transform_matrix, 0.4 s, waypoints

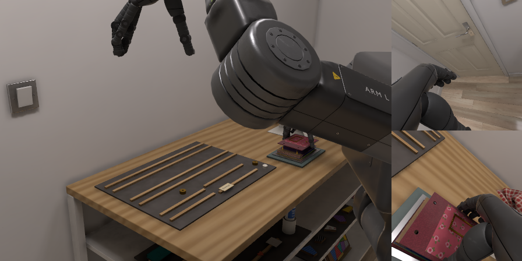R 67 -711 57, 3 0 -100, 82 -57 3, 96, tips 15 -12 123, 21 103 125, 4 103 125, -12 103 121, -27 96 107. L 465 81 531, 0 0 -100, -100 0 0, 96, tips 15 12 123, 21 -106 124, 4 -106 125, -13 -107 122, -28 -104 102. Base. Camera 331 787 646, 8 -93 -35, -100 -9 0
right matrix: 0.570 0.821 0.031 0.067 0.822 -0.570 -0.002 -0.711 0.016 0.026 -1.000 0.057; gripper: 0.096; thumb: 0.015 -0.012 0.123; index: 0.021 0.103 0.125; middle: 0.004 0.103 0.125; ring: -0.012 0.103 0.121; little: -0.027 0.096 0.107
left matrix: 0.000 -1.000 -0.001 0.465 -1.000 0.000 0.000 0.081 0.000 0.001 -1.000 0.531; gripper: 0.096; thumb: 0.015 0.012 0.123; index: 0.021 -0.106 0.124; middle: 0.004 -0.106 0.125; ring: -0.013 -0.107 0.122; little: -0.028 -0.104 0.102
base: 0.000 0.000 0.000

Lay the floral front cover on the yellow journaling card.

right matrix: 0.564 0.826 0.013 0.071 0.826 -0.564 -0.007 -0.703 0.002 0.014 -1.000 0.055; gripper: 0.086; thumb: 0.015 -0.002 0.125; index: 0.020 0.098 0.126; middle: 0.004 0.101 0.126; ring: -0.011 0.100 0.122; little: -0.028 0.097 0.106
left matrix: 0.000 -1.000 -0.002 0.465 -1.000 0.000 -0.001 0.082 0.001 0.002 -1.000 0.531
